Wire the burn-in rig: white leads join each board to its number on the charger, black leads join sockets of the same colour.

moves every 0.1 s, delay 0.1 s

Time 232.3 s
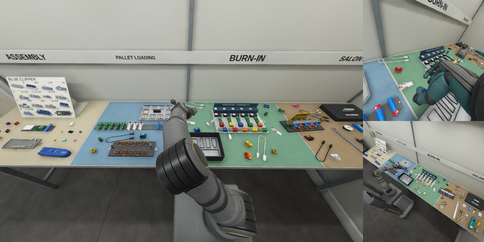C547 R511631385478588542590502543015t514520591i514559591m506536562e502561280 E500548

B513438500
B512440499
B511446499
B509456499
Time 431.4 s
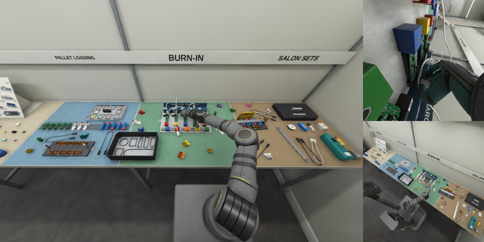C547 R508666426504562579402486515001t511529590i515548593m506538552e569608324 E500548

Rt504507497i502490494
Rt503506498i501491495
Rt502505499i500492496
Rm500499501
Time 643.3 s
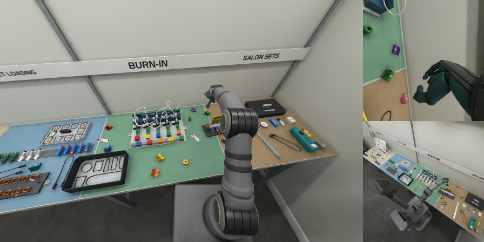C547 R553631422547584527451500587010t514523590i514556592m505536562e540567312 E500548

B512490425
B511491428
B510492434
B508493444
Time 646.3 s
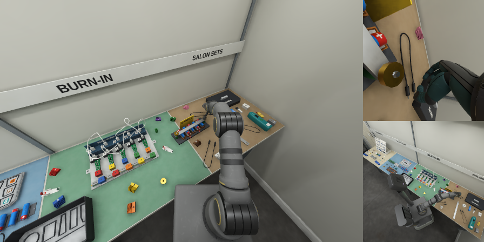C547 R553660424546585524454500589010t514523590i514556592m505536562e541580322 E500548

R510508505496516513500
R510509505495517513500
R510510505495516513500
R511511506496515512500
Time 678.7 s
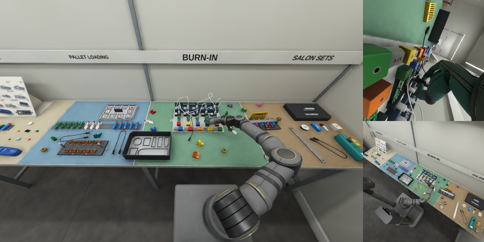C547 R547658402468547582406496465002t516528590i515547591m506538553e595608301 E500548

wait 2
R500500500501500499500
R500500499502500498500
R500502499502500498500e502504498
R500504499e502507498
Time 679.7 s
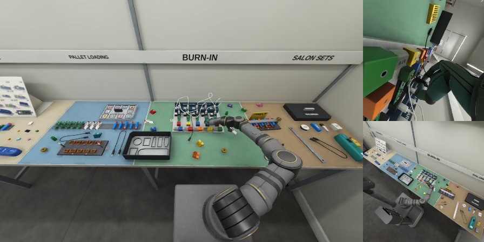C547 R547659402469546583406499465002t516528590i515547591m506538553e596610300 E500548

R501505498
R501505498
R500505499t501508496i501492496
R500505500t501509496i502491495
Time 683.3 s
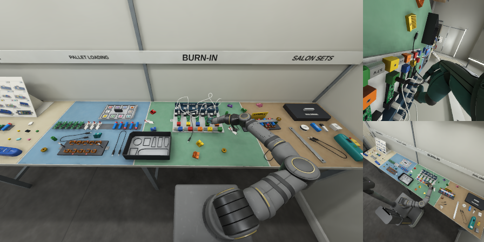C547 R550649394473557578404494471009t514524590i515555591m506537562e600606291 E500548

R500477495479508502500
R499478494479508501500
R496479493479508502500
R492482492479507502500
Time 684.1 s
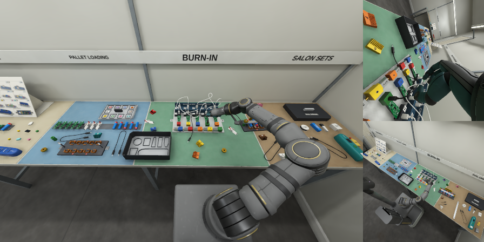C547 R546637387482588544402481497009t514524590i515555591m506537562e592584294 E500548

R480501493479508502500
R480503494479508502500
R480505495479508502500
R480505495480507501500
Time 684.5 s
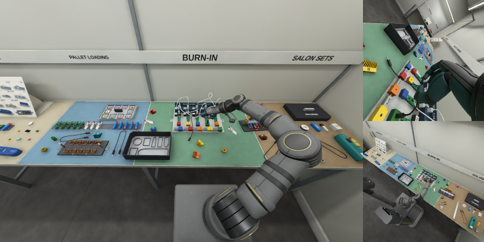C547 R539637384483596521403480512009t514524590i515555591m506537562e586579298 E500548

R480506496480507501500
R481507496480507501500
R481508496479508502500
R481509496479508502500
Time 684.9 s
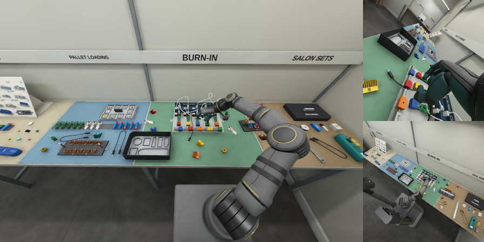C547 R532640382483598498405484525009t514524590i515555591m506537562e581578304 E500548

R482509496479508501500
R482510496480508501500
R483512496480508501500
R484514497480508502500
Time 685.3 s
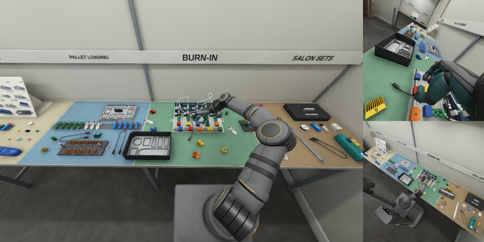C547 R525643379480595475408490538009t514524590i515555591m506537562e576580310 E500548

R486517497480507502500
R488520498481507502500
R491528498487505501500
R495534499
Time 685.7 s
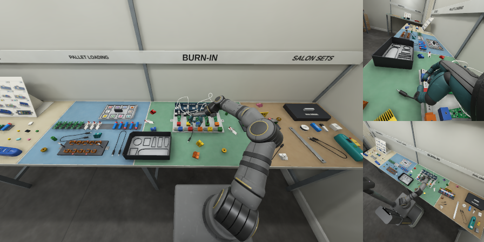C547 R520649378474585455412499548009t514524590i515555591m506537562e572585316 E500548

R498531499
R500523500
R500512500
hold
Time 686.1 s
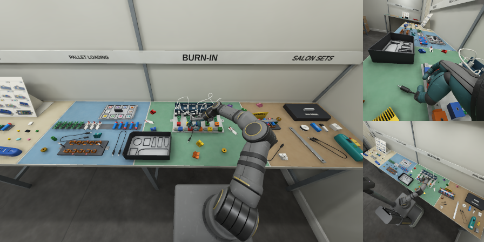C547 R519660377474584453413500549009t514524590i515555591m506537562e571591319 E500548

R501501500
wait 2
R500500500
R500501499
R497507495
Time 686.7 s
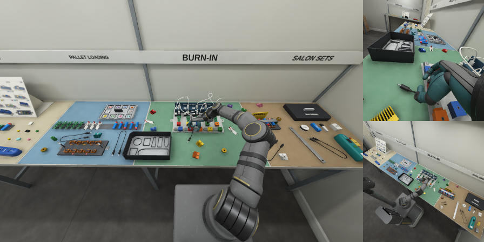C547 R519660377474584453413500549009t514524590i515555591m506537562e571591319 E500548

R495514490
R492521485
R490526481
R491526483
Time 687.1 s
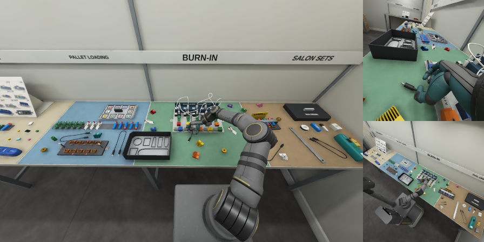C547 R517666374474584453413500549009t514524590i515555591m506537562e572592319 E500548

R493524487
R496518493
R498513496
hold
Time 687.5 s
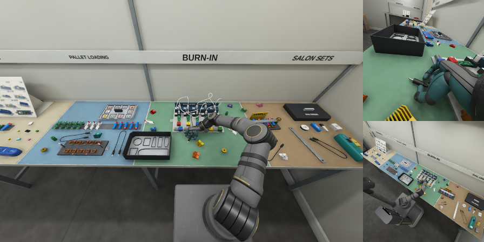C547 R515674369474584453413500549009t514524590i515555591m506537562e574594319 E500548

hold
hold
hold
R500501498t501504500i501495500
R499501497
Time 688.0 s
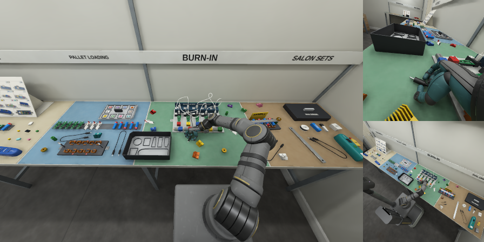C547 R514675369474584453413500549009t514524590i515555591m506537562e574595319 E500548

R499501497
Ri500495500
Rt500502501
Rt500497500i500499500
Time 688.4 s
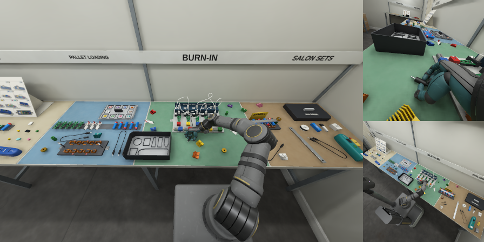C547 R514675369474584453413500549004t515527590i515550591m506537562e574595319 E500548

Rt500503498i501496497m500500499
Rt501509495i502491494m500500497
R500500499t501514493i502488492
R500498500t501511495i502491495m500500497
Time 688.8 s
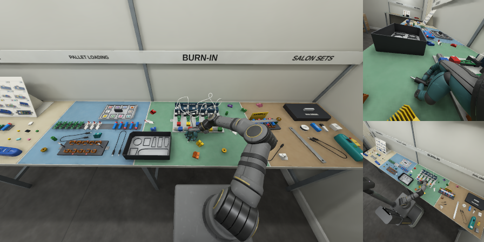C547 R514675368474584453413500549002t515527589i516547590m506537561e574595319 E500548

R500489500t500507498i500493498m500500497
R500479500501500500500t501505498i498495498
R500466499506498498500m500500497
R499458499512495497500
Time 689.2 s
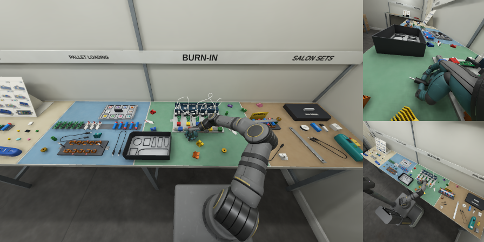C547 R514672368474584453413500549001t514528590i516547591m506537557e574592318 E500548

R501454499517493495500m500500498
R504454500519491495500t501507497i501494497m500500498
R512457503520491495500t501509496i501492496e504471475
R519461507519491495500t501508497i501493497m500501498e506478476
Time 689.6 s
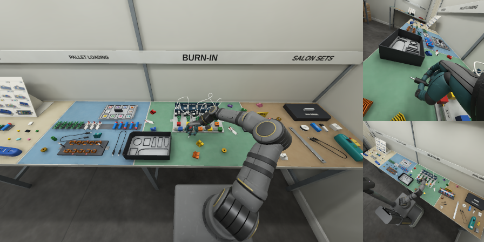C547 R515657369481593468409496542001t515528590i516547591m506537554e574580311 E500548

R528469511519492495500t501505498i501495498
R534476514519492495500
R538484515520492495500i501495497
R540490516520491495500
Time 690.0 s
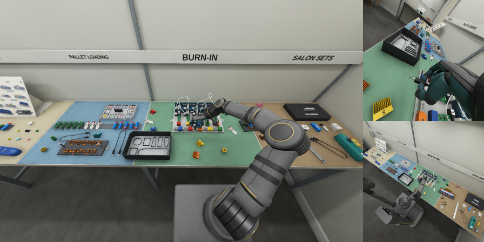C547 R524645373490599490405493531002t515528590i515547592m506538552e577573303 E500548

R540493517520491494500
R541494517519491494500
R541494517519492494500
R542496517520492495500
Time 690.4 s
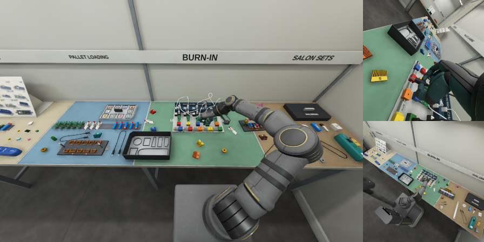C547 R538642379496599513402494519002t515528590i515547591m506538552e581573298 E500548

R541498518520492495500
R542501517520492495500
R542507518518493495500
R541514517516494495500
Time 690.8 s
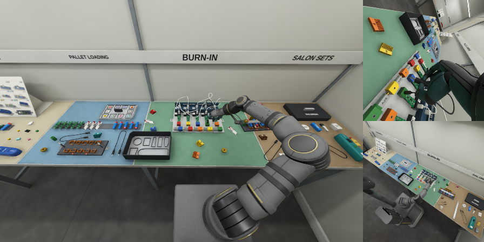C547 R553641386500593537400497507002t515528590i515547591m506538552e587577295 E500548

R536526516510496497500
R530535514
R520537510
R511531506
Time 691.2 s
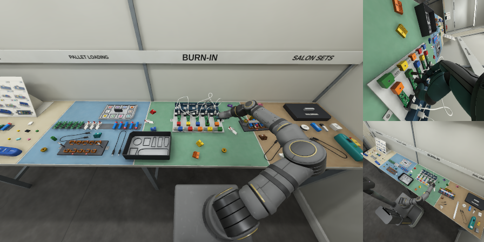C547 R566648392501587550400500501002t515528590i515547591m506538552e592587296 E500548

R504522502
R501515500
R500508500
R500504500
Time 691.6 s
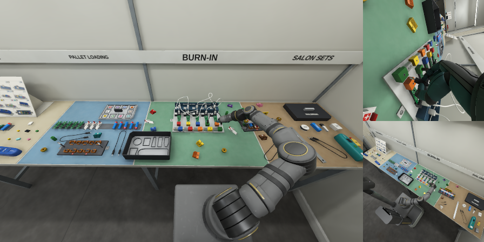C547 R569658394501587550400500501002t515528590i515547591m506538552e593592298 E500548

hold
hold
hold
R500499497507500500500
R500499495514500501500
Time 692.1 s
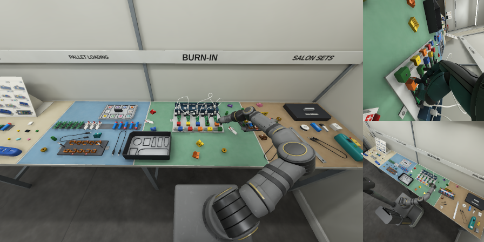C547 R569659394501587550400500501002t515528590i515547591m506538552e593593298 E500548

R500499492520500502500
R500499492521500502500
R500500492520500501500t501506497i501494497
R500500492520500501500i501495497
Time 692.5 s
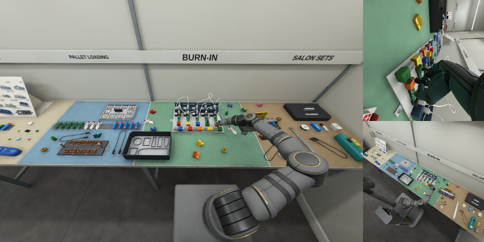C547 R569658392500575566400498501002t515528590i515547591m506538552e599596289 E500548

R499501492520500502500
R500501493520500502500t501505498
R500501495514500501500
R500502498
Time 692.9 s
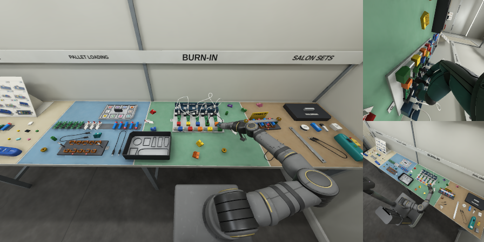C547 R569658390498557582400496501002t515528590i515547591m506538552e604607279 E500548

hold
hold
hold
hold
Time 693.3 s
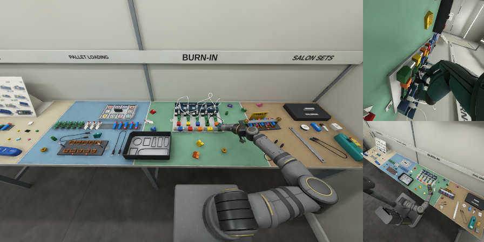C547 R569658389498551586400496500002t515528590i515547591m506538552e605611276 E500548

hold
R500500500501500500500
R500500500502500501500
R500502500
R500504500
R500504500
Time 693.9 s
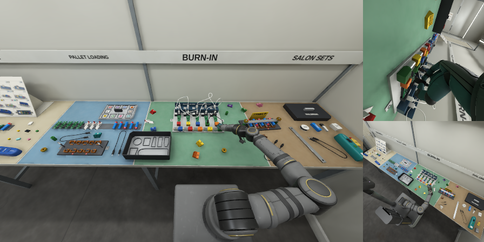C547 R569659389498550587400495500002t515528590i515547591m506538552e605612276 E500548

R500504500
R500504500
R500505501
R499506501
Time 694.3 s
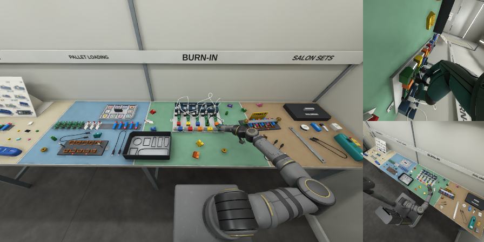C547 R569660389498550587400496500002t515528590i515547591m506538552e605613276 E500548

R500506501t501507497i501494497
R500506500t502508496i501492496
R500506500t503510495i502491495
Rt503511495i502490494
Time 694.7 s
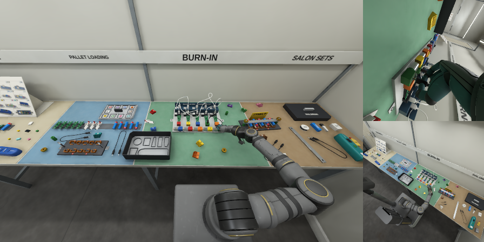C547 R569661389498550587400496500002t514528589i515547591m506538552e605614276 E500548

R500503501t503513494i503488493
Ri501487492
hold
Rt504513493
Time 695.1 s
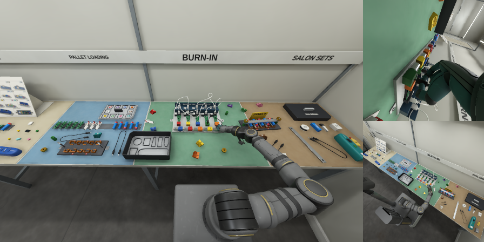C547 R569662389498550587400496500001t514528589i516547591m506538552e605615276 E500548

hold
Rt504516491i503485490
R500504501t505524483i505478481m500500501
R500505501t506526481i506477479
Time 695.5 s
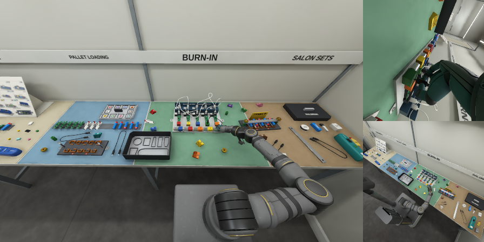C547 R569662389498550587400496500001t514528589i516547591m506538552e605615276 E500548

R500506501t506527480i506475478
R500507501i507475478
R500507501m500500499
R500508501
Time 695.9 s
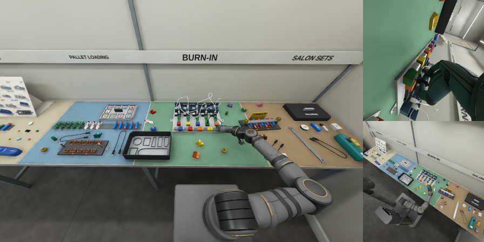C547 R569662390498550587400496500001t513530589i515548592m506538553e605615276 E500548

R500508501
R500509501
R500510501
R500511501
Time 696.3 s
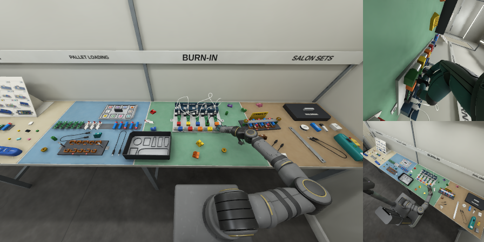C547 R569663390498550587400496500000t512530589i515548592m506538552e605616277 E500548

R500509501
R500510501
hold
hold
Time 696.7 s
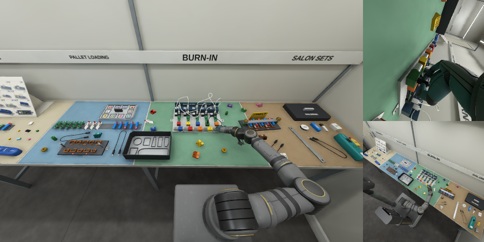C547 R569664390498549587400495500000t512530589i515548592m506538552e605617277 E500548

hold
R500506501t506520487i505478484
R500503501t502508497i502491496
R500500501t500499500i500501500
R500497501
R500496501t500498500i499502500
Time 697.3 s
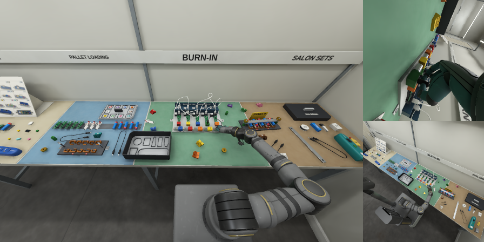C547 R569664389498550587400495500001t511530589i516548592m506538552e605616276 E500548

R500494500t500498500i499502500
R500489495t500494500i499505499m500500502
R500482489t502495501i499505499m500499505
R501470486498500500500t503497501
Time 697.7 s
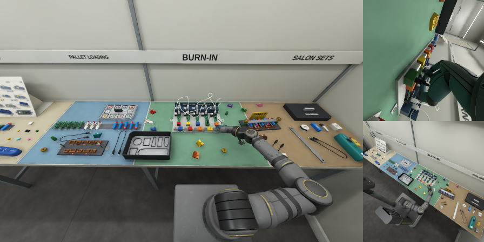C547 R569662389498550587400496500006t511526589i515552592m506538553e605615275 E500548

R501459485496500500500t503500501i500501500m500500505
R500449486493499500500m500500505
R500444487491499500500
R500440488490499500500m500499503
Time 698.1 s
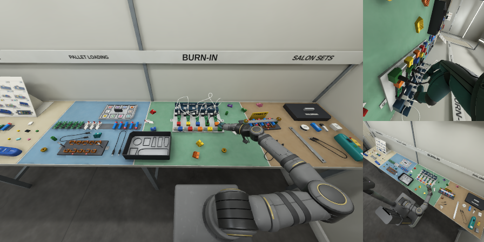C547 R569649383498553585400496501010t514524590i514555591m506537559e605603270 E500548

R500440489490499501500
R500442490490499501500
R500447491490499501500
R500457493492499500500
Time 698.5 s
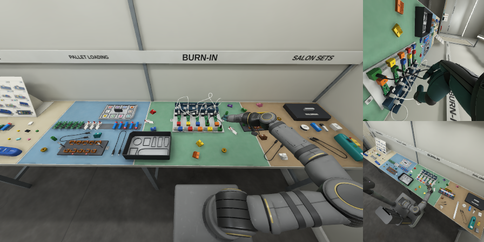C547 R569628379497563577400495500009t514524590i515555592m506536562e601586268 E500548

R500467495494500500500
R500481498496500500500
hold
R500498501
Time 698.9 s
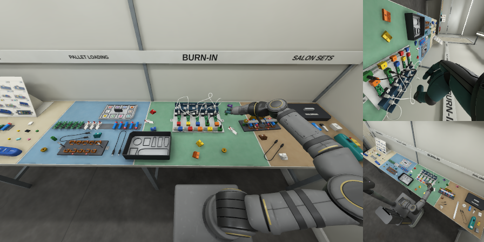C547 R570615376497570571400495500009t514524590i515555592m506536562e596578267 E500548

hold
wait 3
R500501501
hold
hold
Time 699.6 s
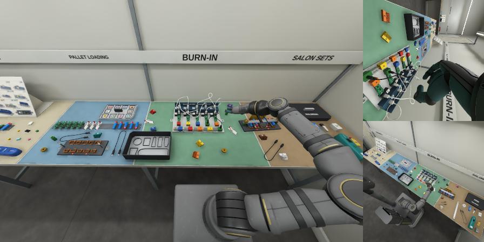C547 R570615377497570571400495500009t514524590i515555592m506536562e596578267 E500548

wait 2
R499501501499500501500
R497502502497501502500
R493504504494502504500
R488506506491504506500
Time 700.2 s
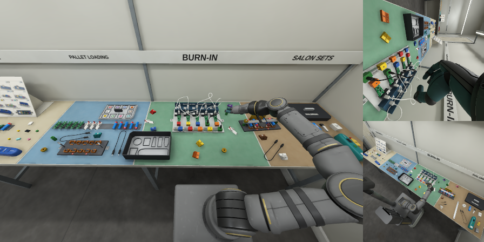C547 R569615377496572570400494501009t514524590i515555592m506536562e596578268 E500548

R483508508488506508500
R479510509484508510500e495496520
R475512511481509512500e494497524
R471513512478511513500e492497528
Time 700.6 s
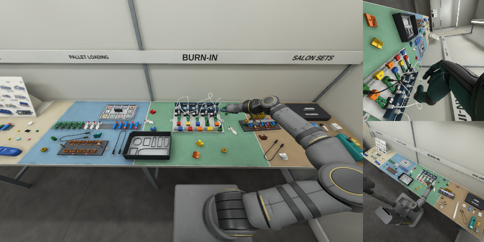C547 R563619379493581558402484510009t514524590i515555592m506536562e595576273 E500548

R466513513475513514500e489496531
R461512513472515514500e485494533
R457512513470517514500e482494535
R454510513468519514500e478493535
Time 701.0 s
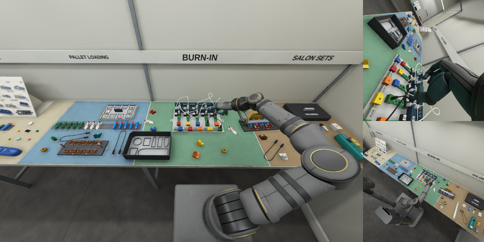C547 R550624383485594531409474532009t514524590i515555592m506536562e591575284 E500548

R454509514467522513500e474492535
R461507516466526509500e469490532
R478504519468531503500e466487527
R503497524472537497500
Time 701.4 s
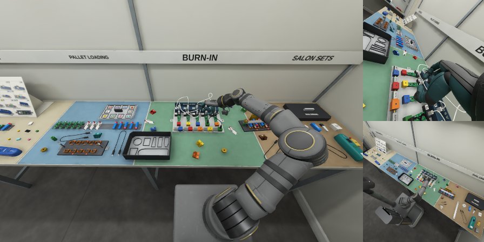C547 R535628387475597497426483565009t514524590i515555592m506536562e582572296 E500548

R526485528478543491500
R540472529483548489500
R539467525487550489500
R530474517488550492500
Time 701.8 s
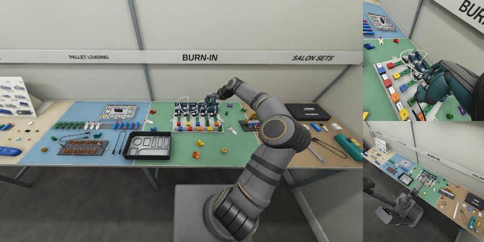C547 R543622396478596483470510595009t514524590i515555592m506536562e569566302 E500548

R518491509487549495500
R510508502486548497500
R506519499487548498500
R505521497490548496500
